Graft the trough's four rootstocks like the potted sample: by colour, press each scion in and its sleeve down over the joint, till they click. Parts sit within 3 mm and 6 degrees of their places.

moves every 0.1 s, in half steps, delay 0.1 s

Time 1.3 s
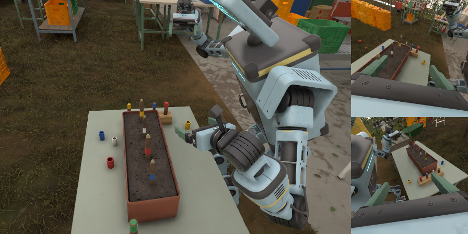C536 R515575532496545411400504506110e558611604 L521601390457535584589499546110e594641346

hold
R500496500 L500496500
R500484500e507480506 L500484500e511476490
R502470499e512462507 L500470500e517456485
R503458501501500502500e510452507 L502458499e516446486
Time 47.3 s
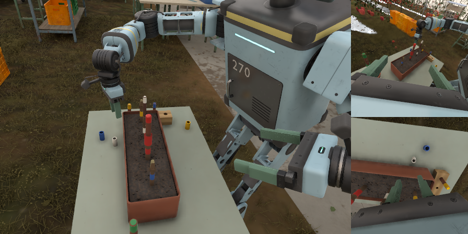C536 R450630432509600499454505588042e474560503 L540567331428535559563500577110e636597319

R481564502510534493500
R480572500508532494500
R485578501506524495500
R490578502505516497500
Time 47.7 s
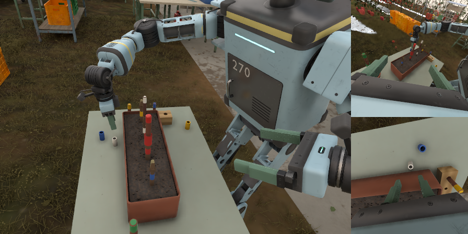C536 R446645432515599503475501597045e475568495 L540567331428535559563500577110e636597319

R496562502
R500538500
R500518500
hold
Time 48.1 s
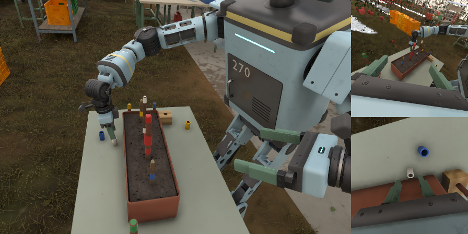C536 R446655433515599504478500598045e477573491 L540567331428535559563500577110e636597319

hold
hold
R501506502
R501516502500502500494
R501528502
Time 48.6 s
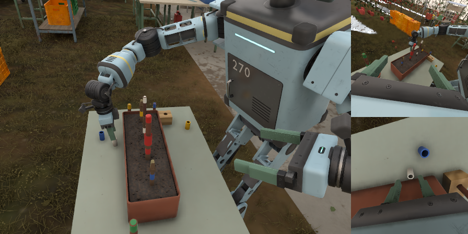C536 R446656433515599504479500598040e477574491 L540567331428535559563500577110e636597319

R499536503
R499532503
R501522502
hold
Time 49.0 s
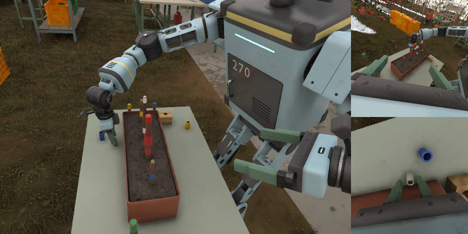C536 R446663433515599503479500598039e479577489 L540567331428535559563499577110e636597319

R500502500500500500497
R497500499500500500489
hold
hold
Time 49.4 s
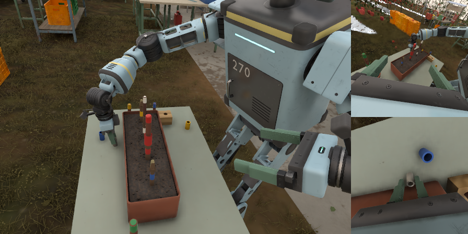C536 R446663433515599504479500598028e479578489 L540567331428535559563500577110e636597319

R501500502500500500480
hold
R500500500
hold
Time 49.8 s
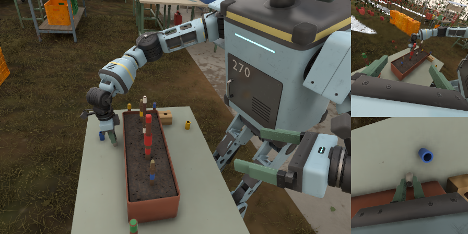C536 R446663433515599504479500598018e479578489 L540567331428535559563500577110e636597319

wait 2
R500488500
R500472500
R500448500
R502426499
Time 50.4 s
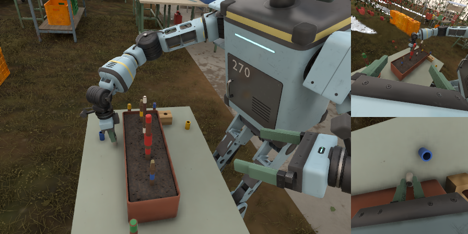C536 R446659433515599504479500598018e477574492 L540567331428535559563500577110e636597319

R504408498
R510402498
R521398497e489444527
R531402496499498498500
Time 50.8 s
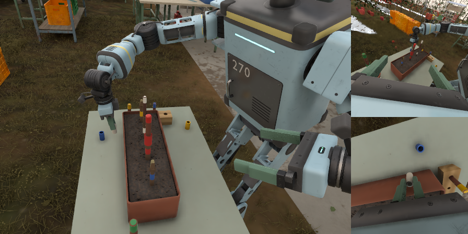C536 R448639433515599503479500598018e474563498 L540567331428535559563500577110e636597319

R547410498
R564424499
R575430500502500499500
R581436499
